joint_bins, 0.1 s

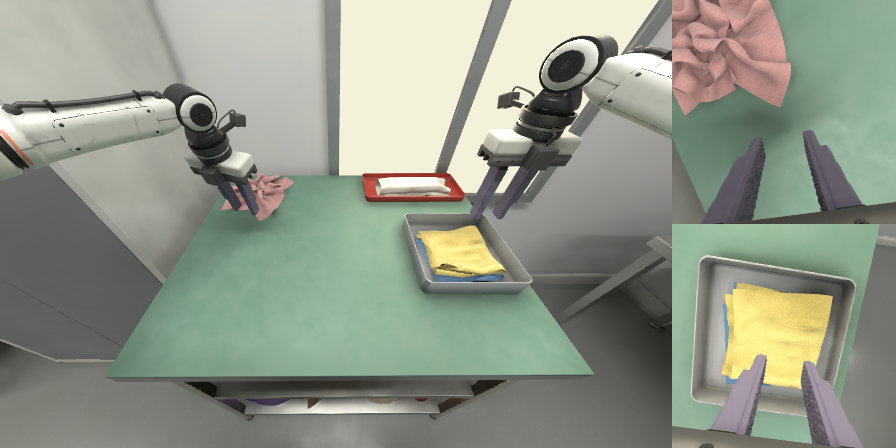R joints 99 50 -85 81 94 -103 32, 522 -325 150, 0 0 -100, 0 -100 0, 38. L joints 103 36 -104 76 94 -76 22, 610 236 92, 22 -2 -98, -29 -96 -5, 42. Torso joints 301. Base. Head 0 43. Camera 153 0 456, 73 0 -68, 0 -100 0

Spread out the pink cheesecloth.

127 128 128 128 128 129 128 76 126 120 125 115 129 133 135 84 129 128 128 128 128 128
